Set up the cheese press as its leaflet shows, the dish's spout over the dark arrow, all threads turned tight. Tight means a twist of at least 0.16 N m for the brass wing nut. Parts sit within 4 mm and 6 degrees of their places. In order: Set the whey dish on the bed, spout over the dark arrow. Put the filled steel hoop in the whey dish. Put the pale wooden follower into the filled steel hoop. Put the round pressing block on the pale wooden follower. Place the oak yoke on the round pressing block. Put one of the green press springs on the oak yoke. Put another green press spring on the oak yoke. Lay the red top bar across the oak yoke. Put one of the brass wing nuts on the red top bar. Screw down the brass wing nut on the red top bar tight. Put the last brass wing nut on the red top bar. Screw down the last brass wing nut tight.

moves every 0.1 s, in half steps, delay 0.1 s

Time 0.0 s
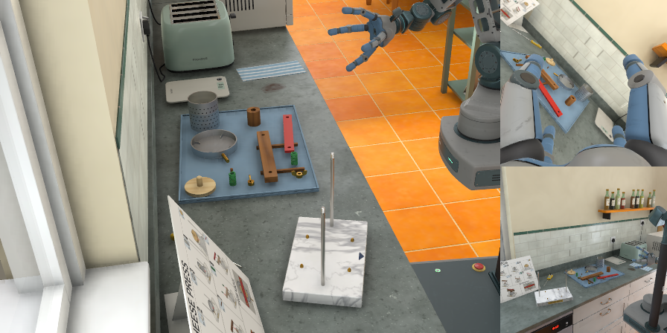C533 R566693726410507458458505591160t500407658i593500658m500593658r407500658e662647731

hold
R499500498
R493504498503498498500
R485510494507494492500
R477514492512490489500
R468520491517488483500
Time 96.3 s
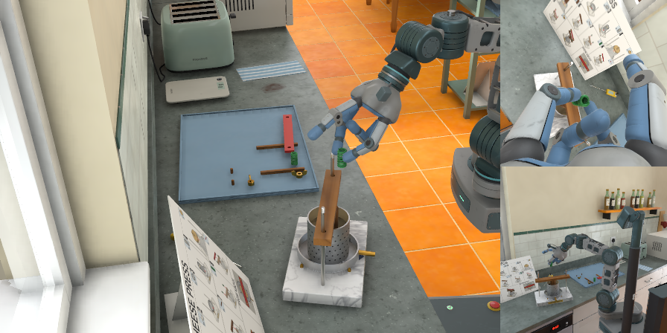C533 R539676532441575470454499589014t500481658i593500657m500514660r524500599e641640584

R480538430
R469538465
R479524488
R492508499500500500500
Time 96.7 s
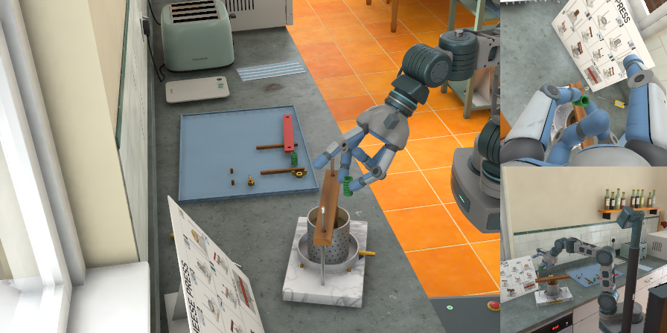C533 R536684516441575469453500589014t500481658i593500657m500514660r524500599e634641576

hold
hold
R498500501
hold
R497500500
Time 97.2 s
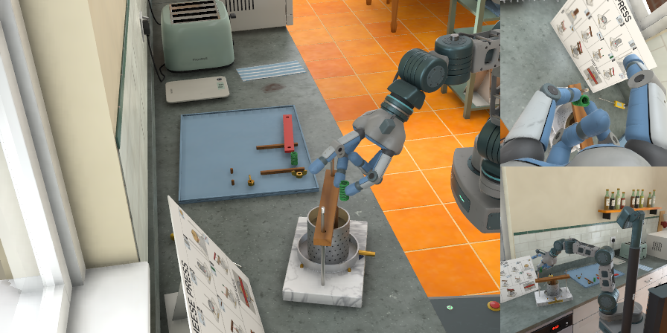C533 R536684516441575469453500589014t500481658i593500657m500514660r524500599e634641576

R484500499
R468502497
R456504495
R455508493500500497500
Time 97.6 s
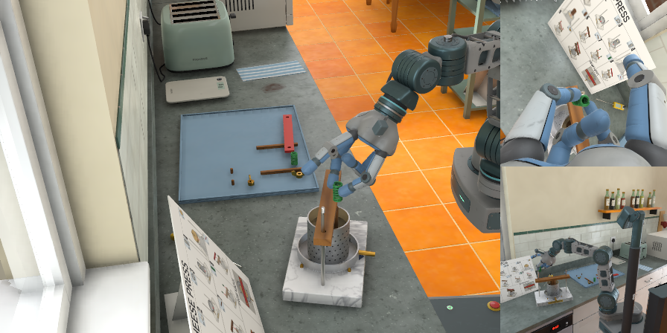C533 R530684515441575469454500589014t500481658i593500657m500514660r524500599e629642574

R466520495e471508484
R480534497
R494544499
R498548501
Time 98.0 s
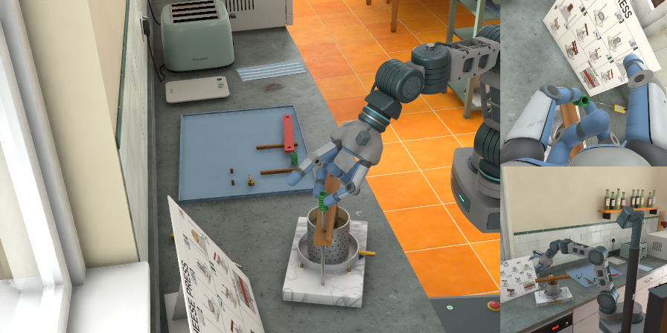C533 R525691514442576469453500589014t500481658i593500657m500514660r524500599e624643572

R500548503
R501546502
R503536500
R500526500
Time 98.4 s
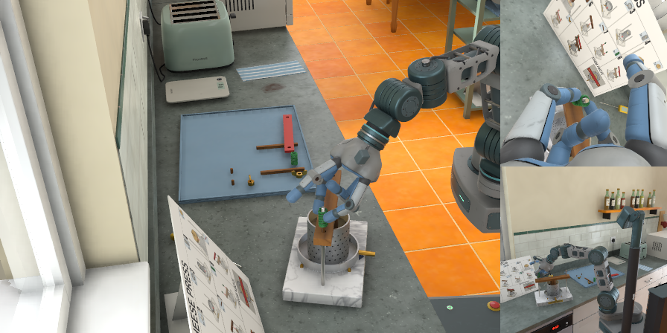C533 R525700514442575469454500589014t500481658i593500657m500514660r524500599e625643572

R500514500
hold
hold
hold
Rt500489499m500507500
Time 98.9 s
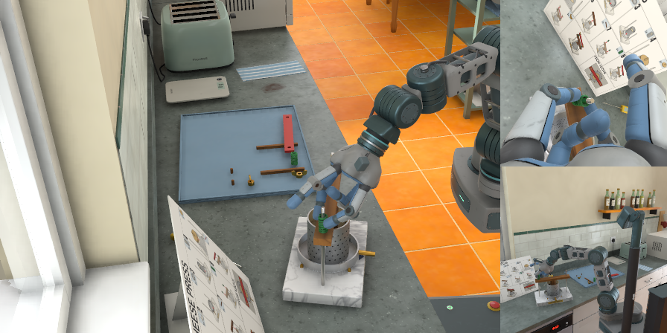C533 R525702514442576469454500589014t500481658i593500657m500514660r524500599e624643571

Rt500491497
Rt500491497
Rt500495500m500507500
Rt500500502m500507500
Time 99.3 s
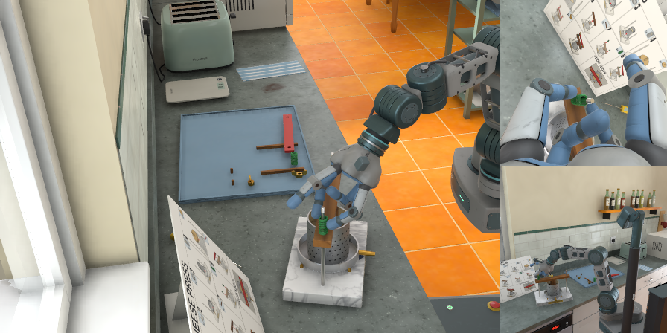C533 R525702514442576469454500589031t500471655i593500657m500521659r524500599e624643571

Rt500502502m500507499
Rt500503501m500506499
Rm500503499
Rm500501499
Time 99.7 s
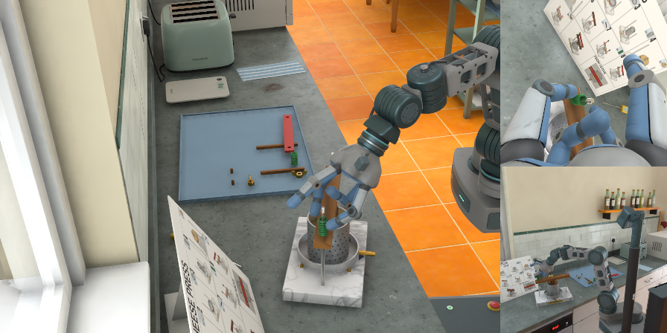C533 R525702514442576469454500589036t500473657i593500657m500528659r524500599e624643571

Rt500501500
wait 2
R505476504
R510450507
R515420514
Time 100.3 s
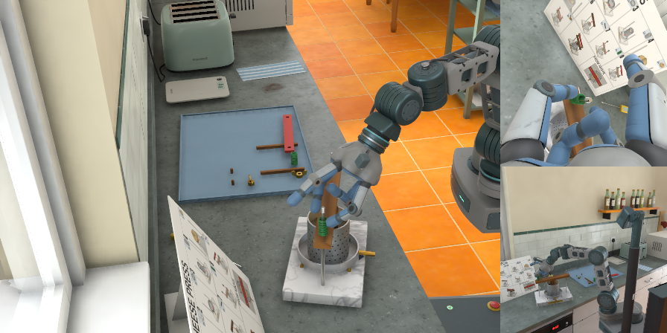C533 R526697515442575469454500589035t500474657i593500657m500528658r524500599e626643573

R519404519
R520392527500502500500
R521390535
R517398537498502501500
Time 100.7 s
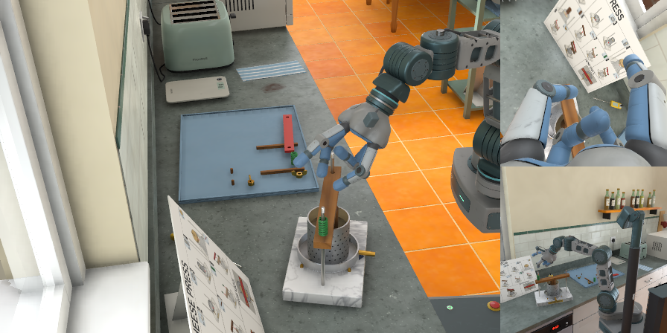C533 R531675520442575470454500589035t500474657i593500657m500528658r524500599e629641576

R511410539
R509432533498502501500
R507454522500502500500
R503476510
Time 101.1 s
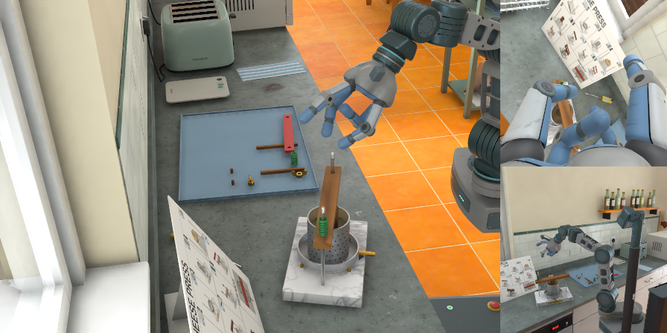C533 R533660527440574469455501589035t500474657i593500657m500528658r524500599e629641579

hold
R498500501
hold
hold
R498502501
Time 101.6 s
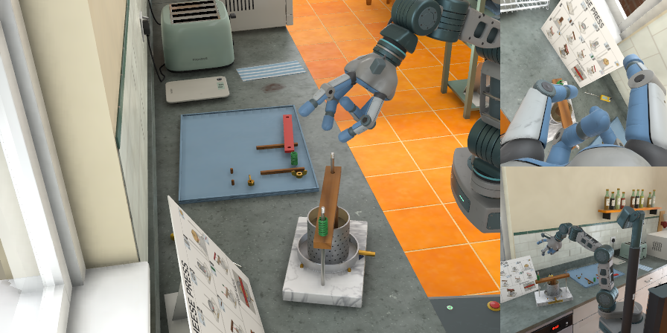C533 R533659527441575470456501590035t500474657i593500657m500528658r524500599e629641579

R490508510500504500500
R476520525500508497500
R462536543500514493500
R448550564498518491500
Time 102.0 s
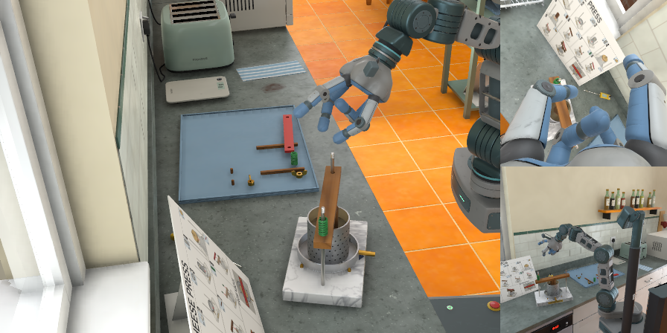C533 R528664532441576473461502592035t500474657i593500657m500528658r524500599e627641580

R436564585500524490500e464500529
R431576606499528488500e457500539
R431588626499532486500e456500548
R439596642499536486500e456498552
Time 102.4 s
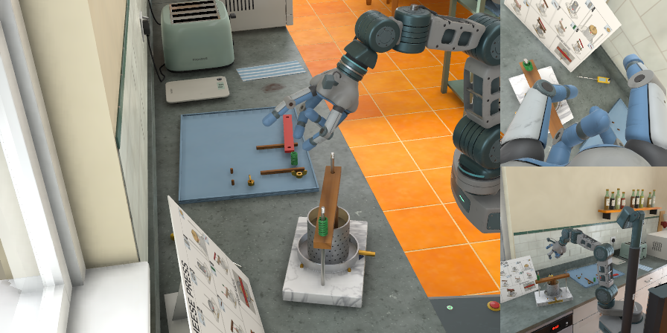C533 R515680554443581485480505598035t500474657i593500657m500528658r524500599e618641587

R451602658499540486500e460498560
R464606671499540486500e463498567
R480606679499540486500e468500571
R500602679500540487500e474500572
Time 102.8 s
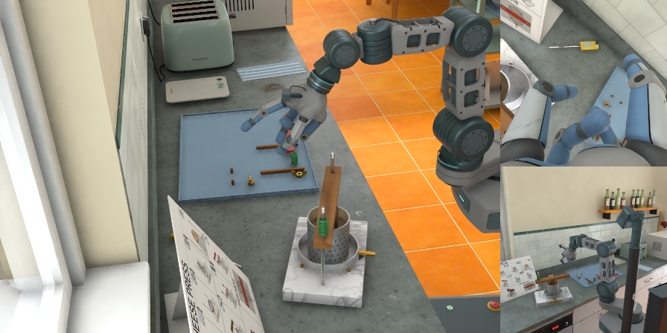C533 R507702589450587500510506599035t500474657i593500657m500528658r524500599e610641601

R517598671502538486500e481500571
R532590661500536487500e487498570
R541582646500532487500e493498565
R548570629502528489500e499500556
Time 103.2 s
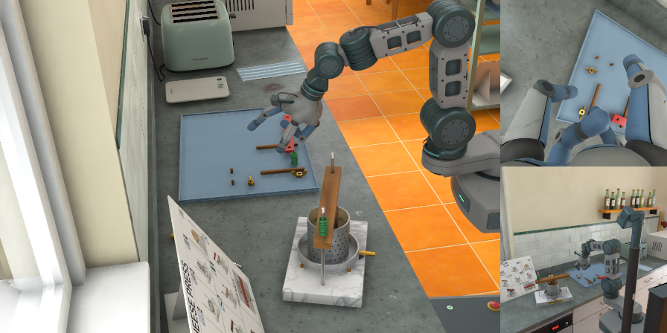C533 R512722624460591512536503593035t500474657i593500657m500528658r524500599e607640615

R549558606501524492500e503500548
R542544581501520494500e505500536
R534530557501514494500e503500528
R521518532500508497500
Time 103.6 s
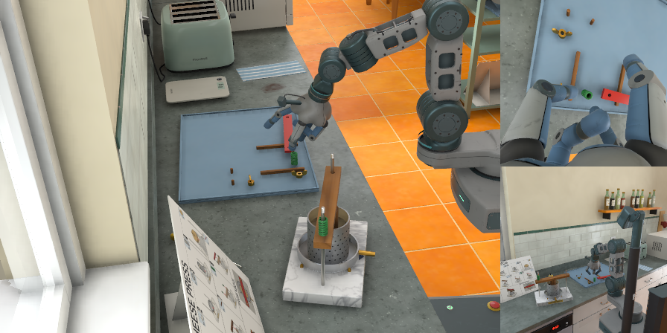C533 R522732642467593518549501587035t500474657i593500657m500528658r524500599e608640624

hold
R501500502
hold
hold
R495512504502500499500
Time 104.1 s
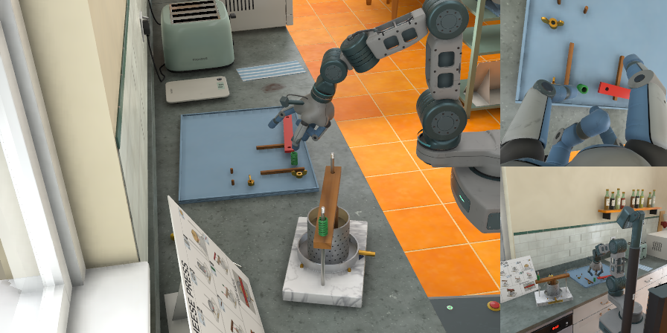C533 R523733644467593519550501587035t500474657i593500657m500528658r524500599e608640624

R490528507
R484540509
R486544511500502500500
R489538508
